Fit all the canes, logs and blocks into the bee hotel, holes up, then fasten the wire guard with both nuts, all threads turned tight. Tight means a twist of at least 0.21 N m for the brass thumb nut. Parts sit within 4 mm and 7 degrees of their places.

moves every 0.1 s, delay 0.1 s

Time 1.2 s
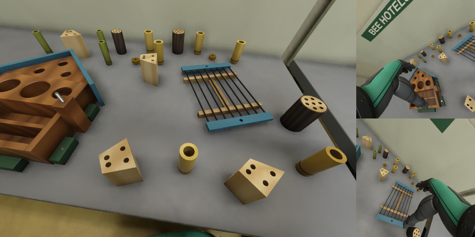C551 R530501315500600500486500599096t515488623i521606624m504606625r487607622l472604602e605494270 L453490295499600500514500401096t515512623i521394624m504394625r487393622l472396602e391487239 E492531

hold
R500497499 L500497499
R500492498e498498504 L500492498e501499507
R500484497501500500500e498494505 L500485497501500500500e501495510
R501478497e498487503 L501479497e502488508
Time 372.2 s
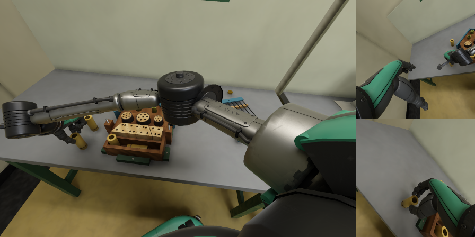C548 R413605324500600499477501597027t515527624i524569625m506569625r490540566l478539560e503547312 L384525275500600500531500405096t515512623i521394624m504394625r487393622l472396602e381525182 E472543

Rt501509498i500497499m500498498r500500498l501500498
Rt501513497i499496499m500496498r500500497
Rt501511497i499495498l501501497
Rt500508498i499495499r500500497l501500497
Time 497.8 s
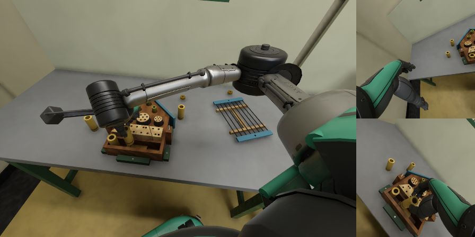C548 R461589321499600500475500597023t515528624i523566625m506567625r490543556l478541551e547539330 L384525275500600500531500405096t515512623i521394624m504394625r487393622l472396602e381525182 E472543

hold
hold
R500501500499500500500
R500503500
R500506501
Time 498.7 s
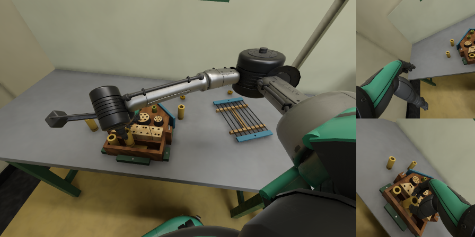C548 R461592321500600499475501597023t515528624i523566625m506567625r490543556l478541551e547541330 L384525275500600500531500405096t515512623i521394624m504394625r487393622l472396602e381525182 E472543

hold
hold
R500504500
R500510500
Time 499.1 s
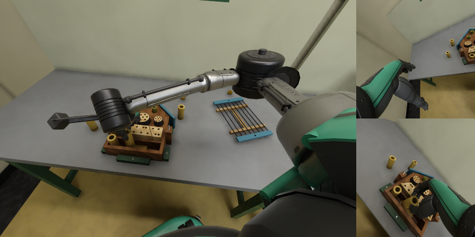C548 R461593321499600499475501597023t515528624i523566625m506567625r490543556l478541551e547541330 L384525275500600500531500405096t515512623i521394624m504394625r487393622l472396602e381525182 E472543

R500515500e500502500
R500516500e500502500
R500511500e499505499
Re500504499
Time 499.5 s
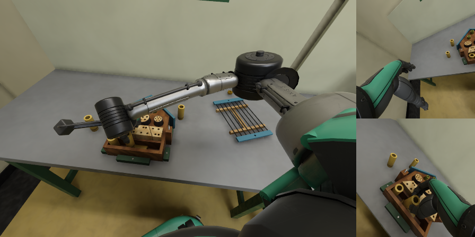C548 R461599321499600499475501597023t515528624i523566625m506566624r490543556l478541551e547542330 L384525275500600500531500405096t515512623i521394624m504394625r487393622l472396602e381525182 E472543

R500502500
hold
hold
hold
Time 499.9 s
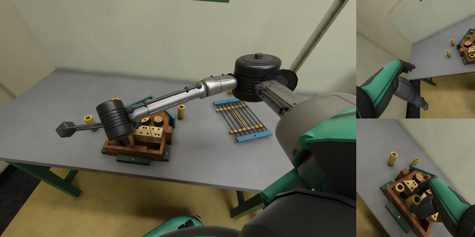C547 R461600321499600499475501597022t515528624i524566625m506565624r490543556l478541551e547543329 L384525275500600500531500405096t515512623i521394624m504394625r487393622l472396602e381525182 E472543

R500495500
R500489500
R500480500t501512497m500496500
R501476500
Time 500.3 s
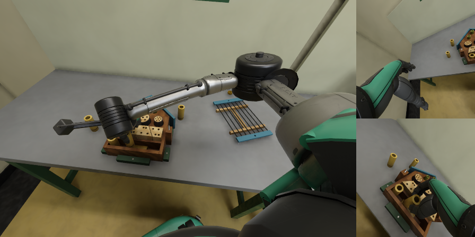C548 R461597321499600499475501597023t515528624i524566625m506566624r490543556l478541551e547543329 L384525275500600500531500405096t515512623i521394624m504394625r487393622l472396602e381525182 E472543

R500480500
R500488500
R500494500t501511497m500497498
R500497500t501510498i500494499
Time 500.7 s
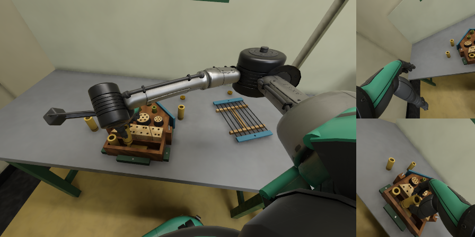C547 R461590321499600499475501597023t515528624i524566625m506566625r490543556l478541551e547540330 L384525275500600500531500405096t515512623i521394624m504394625r487393622l472396602e381525182 E472543

Rm500497499
R500499499
hold
Rt501508498i499494499
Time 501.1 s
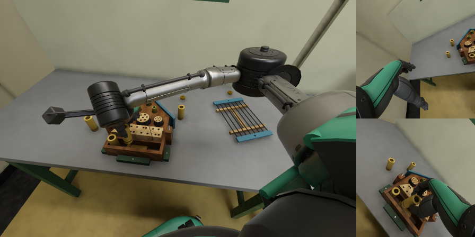C547 R461590321499600499475501597023t515529624i525566625m506566625r490543556l478541551e547540330 L384525275500600500531500405096t515512623i521394624m504394625r487393622l472396602e381525182 E472543

Rt501507498i499496499m500498499
Rt501506498
R500498500t501504499i499497499m500499500
R500491500t501505499i499496499r500499501
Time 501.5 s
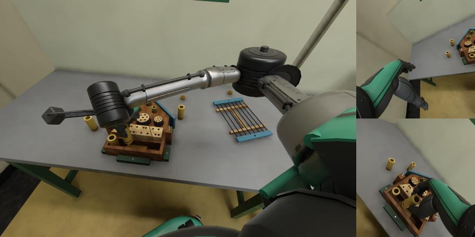C547 R461590321499600499475501597023t515528624i524567625m506566625r490543556l478541551e547540330 L384525275500600500531500405096t515512623i521394624m504394625r487393622l472396602e381525182 E472543

R498482500t501509498i499494498m500497499e497490501
R486472501e486485501
R471466502501500500500t502510498i499493499m500496499r500501499e470483499
R452473503t502511498i499493499e454487495
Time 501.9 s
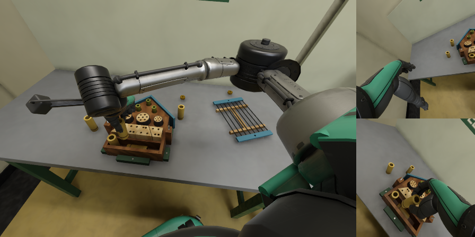C548 R457581322499600499475501597023t515528624i524566625m506566625r490542557l478541551e545536330 L384525275500600500531500405096t515512623i521394624m504394625r487393622l472396602e381525182 E472543

R439486503t502512497e445492490
R432496504501500500500t501510497i499494498e439495483
R432501504t501507498i499495498m500497499e440497478
R434510504502501500500t501505499i499496499m500498499e444502473
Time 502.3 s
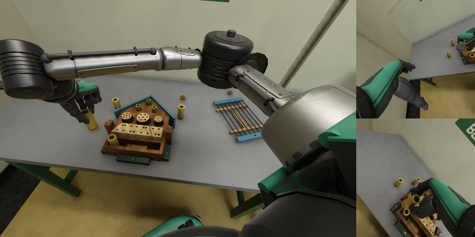C548 R433576323501600500476500597023t515528624i525566626m506566625r490543556l478541551e524532326 L384525275500600500531500405096t515512623i521394624m504394625r487393622l472396602e381525182 E472543

R441522504t501505499r500499501l500500501e449508470
R462541503502500501500t501507499i499495499e468517478
R484555502e487525489
R498557501e498530495
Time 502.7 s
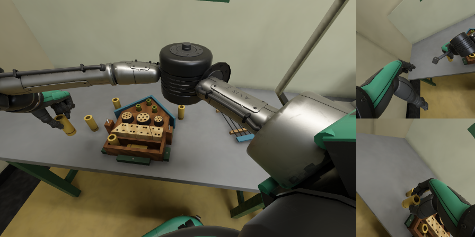C547 R413587324501600502476499597023t515528624i524566626m506566625r490542557l478541552e504535315 L384525275500600500531500405096t515512623i521394624m504394625r487393622l472396602e382525183 E472543

R501546501e501531495
R501530501t501506499i499496499e501523496
R501518500t501505499m500499500r500500501
R500508500l501499501
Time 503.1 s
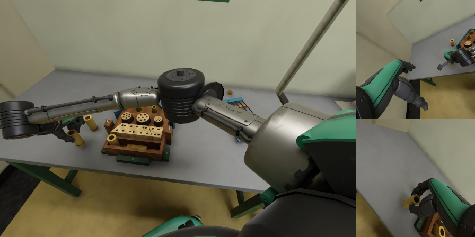C548 R413604324500600502476498597024t516528625i524566626m506566625r490542557l478541552e503546313 L384525275500600500531500405096t515512623i521394624m504394625r487393622l472396602e381525182 E472543

R500504500t501504499r500500502
R501502500i499497499l501499502
Rm500499500r500499502
hold
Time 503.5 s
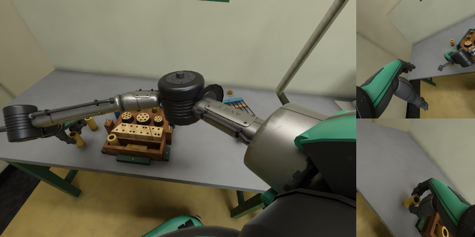C548 R413606324500600502476498597024t516527624i524567625m506566625r490542559l479540554e503547313 L384525275500600500531500405096t515512623i521394624m504394625r487393622l472396602e381525182 E472543

Rt501505498i499496499
Rt501506499i499495499m500498499
Rr499501499l500501499
R500500500t501510498i499493499m500496499r499501498
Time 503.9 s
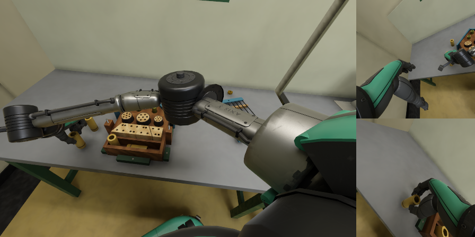C548 R413606324500600502476498597024t516527624i524566625m506566625r490541560l479540554e504547313 L384525275500600500531500405096t515512623i521394624m504394625r487393622l472396602e381525182 E472543

R500502500500500498500t501511497l500501498
R499505500500500497500t501509498m500497499r500501497l500501498
R499506500t500507498i500495498m500498499
R500505500500500499500t500505499i500496499m500499499r500500499
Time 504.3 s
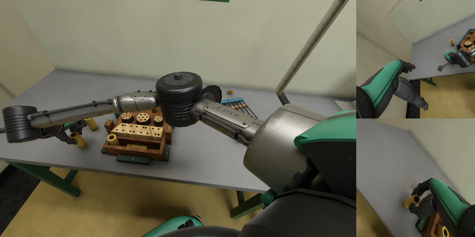C548 R413607325503600502476498597023t516528624i524566626m506566625r490543557l478542552e502547312 L384525275500600500531500405096t515512623i521394624m504394625r487393622l472396602e381525182 E472543

R501503500500500499500t500504499i500497499r500499501l501499501
Rr500499502l501499502
R500500500t501505499i499496499
Rt501506499
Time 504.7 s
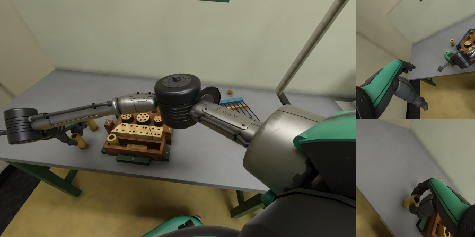C548 R413608325504600502476499597024t516527624i524566626m506566625r490542558l479541553e502548311 L384525275500600500531500405096t515512623i521394624m504394625r487393622l472396602e381525182 E472543

Rt501507499i499495499
R500500500t501508499m500498500r500501499l500500499
Rt500506499i499496499
Rt500502500i500499500m500499500r500500499l500500499
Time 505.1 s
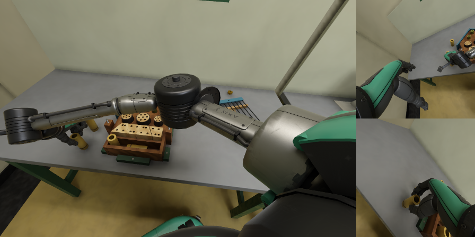C548 R413608325504600502476499597023t516528625i524566626m506566625r490542558l478541553e502548311 L384525275500600500531500405096t515512623i521394624m504394625r487393622l472396602e381525182 E472543

Rt500499500i500501500m500501500r500499501l500500501
Rt500498500i500501500
Rt500498500i500502500m500502500
Rt500497500i500503500m500503500
Rt500495500i500506500m500506500r500500501l501500501
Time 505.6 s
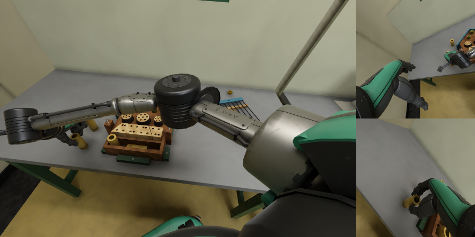C548 R413608325504600502476499597027t515525625i524568626m506567625r490541559l478541554e502548311 L384525275500600500531500405096t515512623i521394624m504394625r487393622l472396602e381525182 E472543

Rt500490500i500510500m500511500r500500502l501499503
Rt500490500i500509500m500510500r500500503l501498503
Rr500500503l500498503
Rl500499502
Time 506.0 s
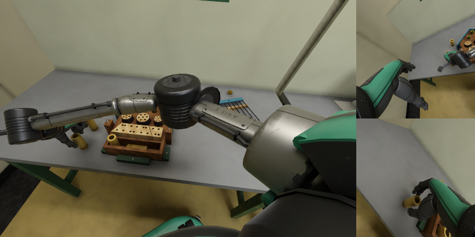C548 R413608325504600502476499597046t515517625i524578626m506578626r490541561l479540556e502548311 L384525275500600500531500405096t515512623i521394624m504394625r487393622l472396602e381525182 E472543

Rr500500502l500500502
Rr500500502
Rl500500502
Rr500499502
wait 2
R500492500
